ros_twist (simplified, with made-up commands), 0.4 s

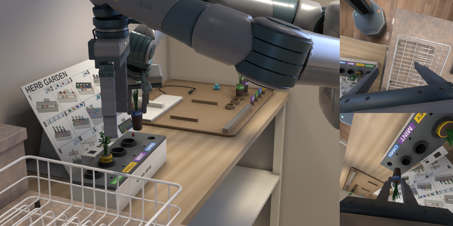R 651 -80 185, 12 -55 -83, 97 23 -1, 32. L 624 400 331, 0 0 -100, 0 100 0, 128. Base. Camera 440 1409 697, 7 -94 -33, -100 -7 -2

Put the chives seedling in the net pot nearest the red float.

right_twist: {linear: {x: 0.019, y: 0.038, z: -0.037}, angular: {x: 0.00, y: 0.00, z: 0.00}}
right_gripper: {position: 0.030}
left_twist: {linear: {x: 0.000, y: 0.000, z: 0.000}, angular: {x: 0.00, y: 0.00, z: 0.00}}
left_gripper: {position: 0.128}
cmd_vel: {linear: {x: 0.000, y: 0.000}, angular: {z: 0.000}}
